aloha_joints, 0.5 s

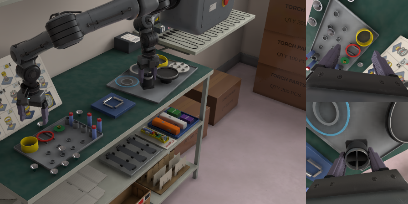R joints 62 27 -111 107 -63 -33 14, 289 -108 80, 0 1 -100, -47 -88 -1, 57. L joints 66 76 -99 88 -58 -4 35, 376 532 145, 0 0 -100, 91 41 0, 83. Torso joints 592. Base. Camera -791 1467 1125, 47 -71 -53, -82 -57 4
[1.154, 1.330, -1.729, 1.541, -1.005, -0.076, 0.614, 0.88, 1.078, 0.477, -1.931, 1.864, -1.103, -0.583, 0.243, 0.61, 0.592, 0.000, 0.000, 0.000]

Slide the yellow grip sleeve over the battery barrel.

[1.071, 1.145, -1.831, 1.243, -0.823, 0.021, 0.388, 0.88, 1.123, 0.146, -1.880, 1.649, -1.225, -0.467, 0.108, 0.52, 0.592, 0.000, 0.000, 0.000]
